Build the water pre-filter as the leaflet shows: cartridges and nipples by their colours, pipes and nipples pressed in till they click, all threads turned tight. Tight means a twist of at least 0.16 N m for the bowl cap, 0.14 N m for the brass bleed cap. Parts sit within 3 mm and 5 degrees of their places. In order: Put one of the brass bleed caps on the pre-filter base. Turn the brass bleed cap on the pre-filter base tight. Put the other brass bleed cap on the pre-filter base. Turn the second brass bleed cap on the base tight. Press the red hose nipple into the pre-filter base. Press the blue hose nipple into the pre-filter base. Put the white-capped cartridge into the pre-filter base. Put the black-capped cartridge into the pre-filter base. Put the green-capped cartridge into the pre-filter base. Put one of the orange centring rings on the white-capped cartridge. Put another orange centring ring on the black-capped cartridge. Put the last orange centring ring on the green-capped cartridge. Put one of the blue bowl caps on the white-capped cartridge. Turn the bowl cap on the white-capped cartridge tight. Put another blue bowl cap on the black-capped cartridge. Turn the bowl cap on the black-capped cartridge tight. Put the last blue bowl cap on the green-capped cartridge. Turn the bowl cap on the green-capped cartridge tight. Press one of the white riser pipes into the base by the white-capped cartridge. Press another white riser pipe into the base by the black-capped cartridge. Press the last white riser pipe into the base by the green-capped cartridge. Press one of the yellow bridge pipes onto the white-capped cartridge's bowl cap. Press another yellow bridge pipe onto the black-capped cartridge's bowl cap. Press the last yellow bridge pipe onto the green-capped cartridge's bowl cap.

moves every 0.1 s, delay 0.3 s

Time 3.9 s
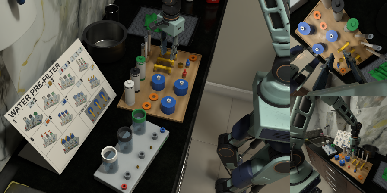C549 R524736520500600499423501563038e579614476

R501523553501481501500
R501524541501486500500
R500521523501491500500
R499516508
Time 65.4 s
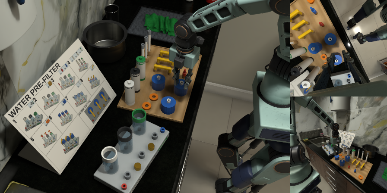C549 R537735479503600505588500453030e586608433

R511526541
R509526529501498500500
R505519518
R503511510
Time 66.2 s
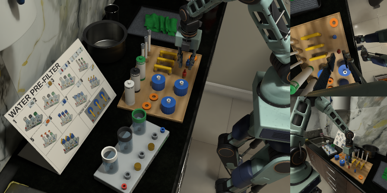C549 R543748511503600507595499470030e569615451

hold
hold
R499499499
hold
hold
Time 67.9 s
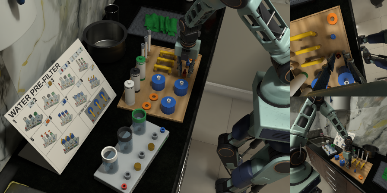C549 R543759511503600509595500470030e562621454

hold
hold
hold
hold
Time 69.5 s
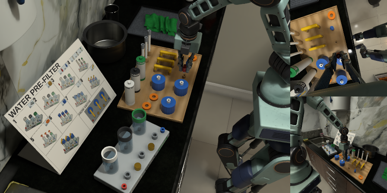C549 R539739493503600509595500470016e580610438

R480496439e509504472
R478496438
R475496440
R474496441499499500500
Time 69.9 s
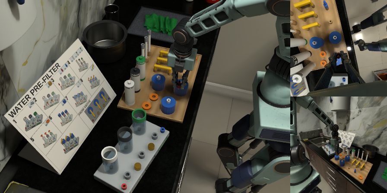C549 R531737466503600509596500471016e586610425

R472496441
R471496442
R470496444
R468496445
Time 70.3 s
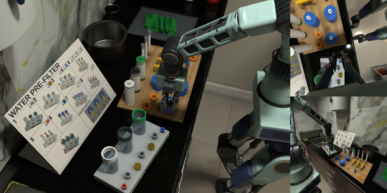C549 R520736439503600509596499471016e587615413

R466496445
R466497446499499501500e484526479
R465498447e481529480
R465502447e477532484
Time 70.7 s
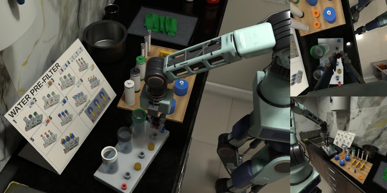C549 R506734415504600509596499471016e582624403

R466511449e474536486
R469520450e474540487
R476525457499499501500e477538490
R483526466e481533493
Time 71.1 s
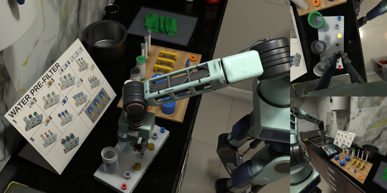C549 R491735391504600509596499472016e572639394

R488521478e487524496
R492513487
R496506495
hold
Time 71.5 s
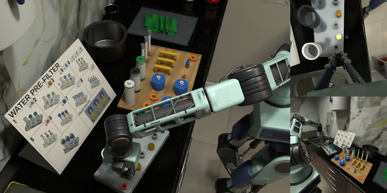C549 R483745376504600509596499473016e563655391

R500500501
hold
hold
R499504501
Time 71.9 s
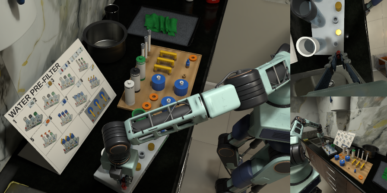C549 R482747374503600508596499473016e563656391

R498509501
R498511501
R499511500
R501511500
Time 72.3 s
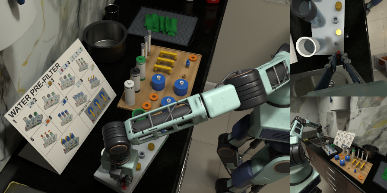C549 R482749374503600508596500473016e562657391

R501514501500500499500
R500516501
R501514501
R501518502
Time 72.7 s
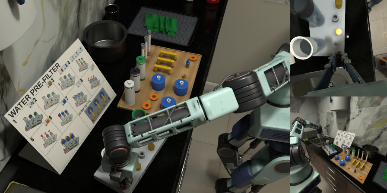C549 R482753374503600508596499473016e561659390

R502521502501500498500
R502522502
hold
R502522502500501498500
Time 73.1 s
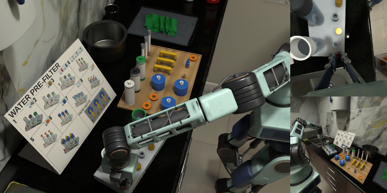C549 R482753374503600508596500473016e561660390

hold
R502521502
R501516502
R501510501500500499500
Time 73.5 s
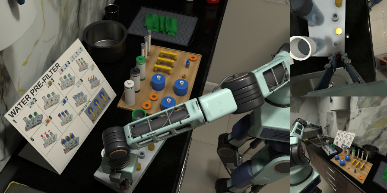C549 R482753374503600508596499473016e560660391

R500504501500500500500
R500498501
R499497501
hold
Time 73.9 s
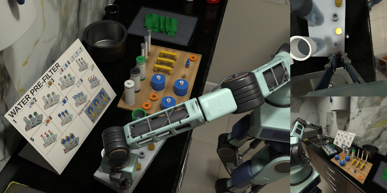C549 R482753374503600508596499473016e561659390

hold
R500500500
hold
hold
hold
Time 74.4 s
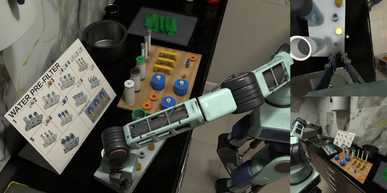C549 R482753374503600508596499473016e561659391

R500500500500500500514
hold
hold
R501500500
R500497500
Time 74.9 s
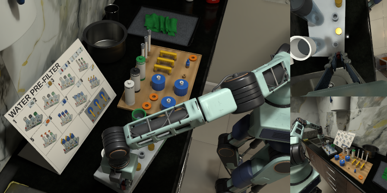C549 R482753374503600508596499473020e561659391

R500490500
R500480502
R501467503
R505462509499498500500
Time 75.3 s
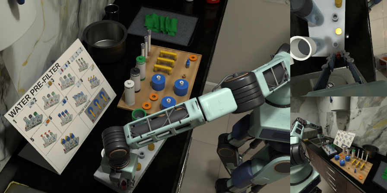C549 R482752374503600508596499473031e561658391

R515469521499495500500
R524481535500492500500
R530493546500489500500
R534501553499487500500e527461515
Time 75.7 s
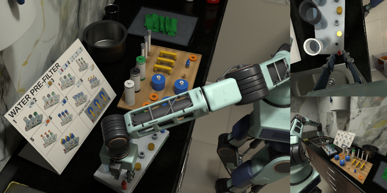C549 R483738377503600507597499475031e566646393

R535504556499487499500
R534504556500487499500
R532504558500487499500
R531503559500487499500
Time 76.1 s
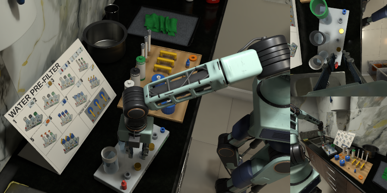C549 R497736398501600506600500492031e578629400

R530503559500487499500
R529504559500487499500
R527504559500487499500
R526503560500487499500
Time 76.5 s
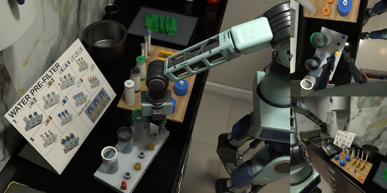C549 R511737424500600504599500512031e584616415

R524503560500487499500
R523503562500487499500e500493528
R522503561500487499500e497496526
R521503562500487499500e494497527
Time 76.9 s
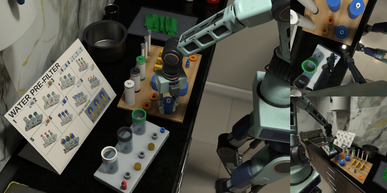C549 R523739450499600503595500532031e586609431

R519503564500487499500e491500528
R518504564500487499500e488503528
R517504563500487499500e486505528
R517504562500488499500
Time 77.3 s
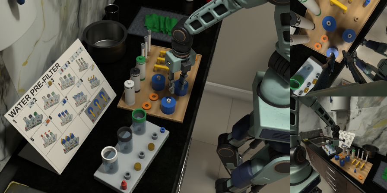C549 R533740477499600501587500550031e584608443

R519507562500490499500
R520511559501493499500
R520513550
R517512539
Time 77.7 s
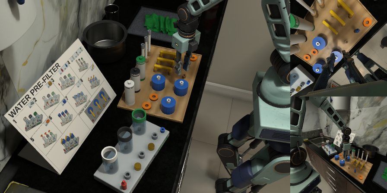C549 R540742505500600499576501565031e577611457

R512509526
R506505514
R502502505
hold
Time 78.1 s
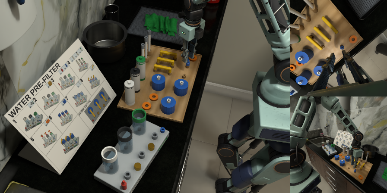C549 R548747525500600500573500568031e573615469

R500499500
hold
R500500500
hold
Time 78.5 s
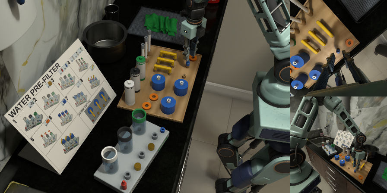C549 R549748527500600500573500568031e572616470

R499504500
R499510500
R499517500
R499523500
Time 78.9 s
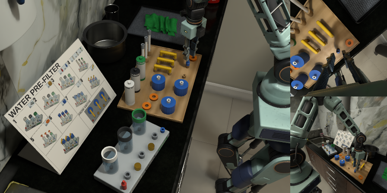C549 R549749527500600500573500568031e572616470

R500521500e489511509
R500515500e492508506
R500508500e496504504
Re499501502
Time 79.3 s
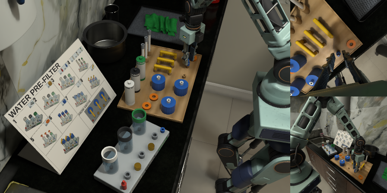C549 R548757527501600500573499568031e568620474

hold
R500500499500500500470
hold
R500500500
hold
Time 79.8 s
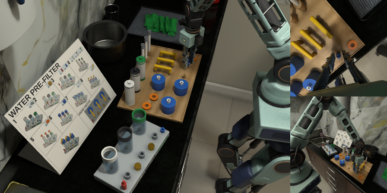C549 R548759527500600500573500568031e566621475

hold
hold
hold
hold
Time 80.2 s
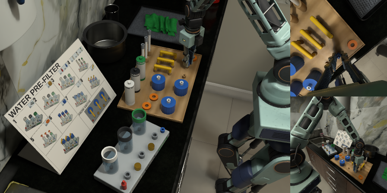C549 R548759527500600500573499568017e566621475

R500493500
R500484499500499500500
R498472493500497500500
R494465483499495500500
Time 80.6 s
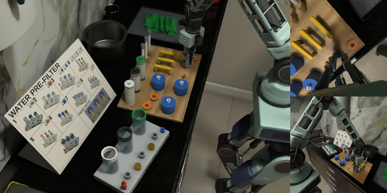C549 R548759527500600500573499568016e567621474

R488470465499489500500
R483480450500483500500
R479487441500480499500
R478489437499478499500
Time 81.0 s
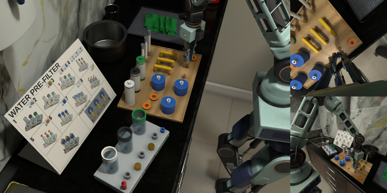C549 R547746522500600500568500573016e575613465

R478490437499478500500e516492475
R479490438499479500500
R479490437499479500500
R478490438499479500500
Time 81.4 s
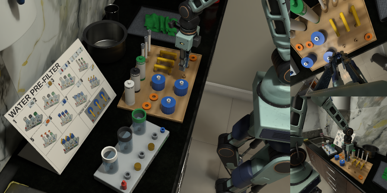C549 R538740496500600500543499590016e584607452

R478490439499479500500
R479492438499479500500
R479501438499482500500
R479511440499485500500
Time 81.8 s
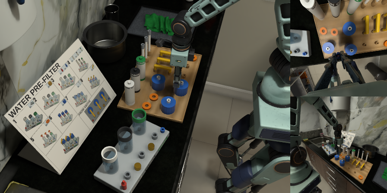C549 R529736468501600501511499599016e588606445

R482522450499490500500
R487528462498495501500
R492524477498498501500
R495516488
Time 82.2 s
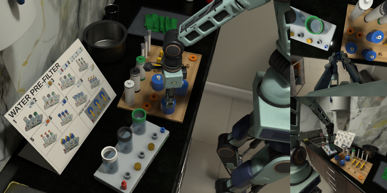C549 R520738442501600501485500599016e582609436

R498507495
R500502499
hold
hold
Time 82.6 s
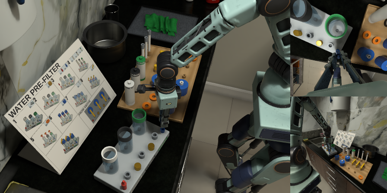C549 R517747433501600499482501598016e577613433

R500505500501500500500e499502494
R501509500501500501500
R501512500
R500512500
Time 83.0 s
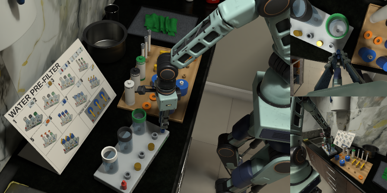C549 R517747433500600499482501598016e576614432

R500512500
R501513500500500499500
R501512501
R502515501500500499500
